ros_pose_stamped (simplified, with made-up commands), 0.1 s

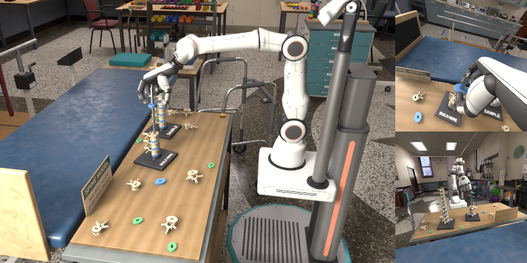R 653 113 282, 4 35 -94, 97 -23 -4, 15, tips 24 40 154, 25 90 156, 9 64 89, -14 61 80, -31 59 72. Base. Camera 225 1431 903, 15 -87 -48, -98 -18 0
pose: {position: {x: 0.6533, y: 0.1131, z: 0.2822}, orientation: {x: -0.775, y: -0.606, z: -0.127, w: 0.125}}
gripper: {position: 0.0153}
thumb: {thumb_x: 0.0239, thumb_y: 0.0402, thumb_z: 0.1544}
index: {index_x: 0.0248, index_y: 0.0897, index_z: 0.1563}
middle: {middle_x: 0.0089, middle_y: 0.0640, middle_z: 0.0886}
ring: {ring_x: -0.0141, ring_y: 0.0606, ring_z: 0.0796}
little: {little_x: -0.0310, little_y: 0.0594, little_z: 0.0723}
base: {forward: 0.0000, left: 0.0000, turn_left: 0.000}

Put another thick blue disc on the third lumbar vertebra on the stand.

pose: {position: {x: 0.6535, y: 0.1127, z: 0.2313}, orientation: {x: -0.778, y: -0.602, z: -0.127, w: 0.124}}
gripper: {position: 0.0000}
thumb: {thumb_x: 0.0247, thumb_y: 0.0450, thumb_z: 0.1532}
index: {index_x: 0.0251, index_y: 0.0839, index_z: 0.1542}
ring: {ring_x: -0.0148, ring_y: 0.0604, ring_z: 0.0797}
little: {little_x: -0.0304, little_y: 0.0594, little_z: 0.0723}
base: {forward: 0.0000, left: 0.0002, turn_left: 0.000}
